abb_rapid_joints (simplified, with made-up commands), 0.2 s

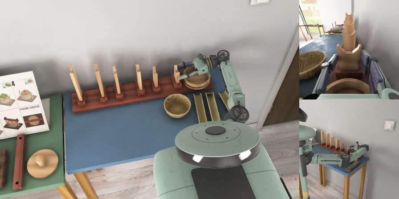R joints 53 85 -75 52 -25 95 -82, 822 -81 108, 0 98 -21, 100 0 0, 61. Torso joints 620. Base. Camera -281 249 1341, 61 -8 -79, -19 -98 -5
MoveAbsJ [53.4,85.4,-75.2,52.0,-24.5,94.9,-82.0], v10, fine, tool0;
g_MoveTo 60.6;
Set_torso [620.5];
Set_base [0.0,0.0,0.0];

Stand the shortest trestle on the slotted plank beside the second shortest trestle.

MoveAbsJ [52.0,81.4,-66.3,52.0,-32.7,96.9,-78.1], v200, fine, tool0;
g_MoveTo 51.0;
Set_torso [618.8];
Set_base [-0.1,0.0,0.0];
